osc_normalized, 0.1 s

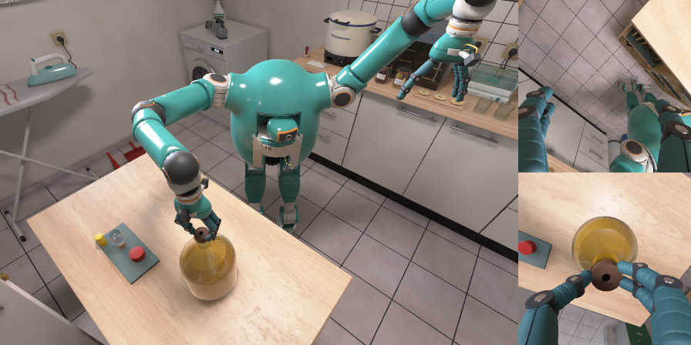R 578 -237 1052, 0 2 -100, 23 97 2, 30, tips 0 -23 145, 12 23 146, -12 25 146. L 349 369 1326, 0 0 -100, 0 -100 0, 126, tips 0 75 145, 12 -74 147, -12 -74 147. Base. Camera 985 -88 1668, -72 1 -70, 2 100 0

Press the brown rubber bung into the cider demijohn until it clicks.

[0.000, -0.008, 0.048, 0.000, 0.000, 0.000, 0.48, 0.000, -0.008, 0.002, 0.000, 0.010, 0.003, 0.000, 0.010, 0.003, 0.000, 0.000, 0.000, 0.000, 0.000, 0.000, -1.00, 0.000, 0.000, 0.000, 0.000, 0.000, 0.000, 0.000, 0.000, 0.000, 0.000, 0.000, 0.000]
